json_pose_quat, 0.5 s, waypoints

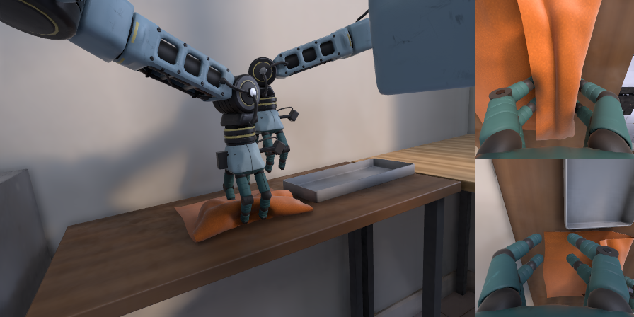R 523 -74 71, 0 0 -100, -99 16 0, 37, tips 19 -27 131, 19 26 131, -19 27 131, -19 -27 131. L 413 70 20, 1 0 -100, -99 16 -1, 38, tips 19 27 130, 19 -27 130, -19 -26 130, -19 26 130. Base. Camera -17 326 216, 85 -49 -18, -51 -85 -11
{"right": {"position": [0.523, -0.074, 0.071], "rotation": [0.000, -0.650, 0.760, 0.000], "gripper": 0.037, "thumb": [0.019, -0.027, 0.131], "index": [0.019, 0.026, 0.131], "middle": [-0.019, 0.027, 0.131], "ring": [-0.019, -0.027, 0.131]}, "left": {"position": [0.413, 0.070, 0.020], "rotation": [0.001, -0.650, 0.760, -0.003], "gripper": 0.038, "thumb": [0.019, 0.027, 0.130], "index": [0.019, -0.027, 0.130], "middle": [-0.019, -0.026, 0.130], "ring": [-0.019, 0.026, 0.130]}, "base": [0.000, 0.000, 0.000]}

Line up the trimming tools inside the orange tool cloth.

{"right": {"position": [0.524, -0.074, 0.071], "thumb": [0.019, -0.028, 0.131], "index": [0.019, 0.027, 0.131]}, "left": {"position": [0.413, 0.070, 0.018], "rotation": [0.000, -0.650, 0.760, -0.001], "gripper": 0.039, "thumb": [0.019, 0.028, 0.131], "index": [0.019, -0.027, 0.131], "middle": [-0.019, -0.028, 0.131], "ring": [-0.019, 0.027, 0.131]}, "base": [0.000, 0.000, -0.001]}
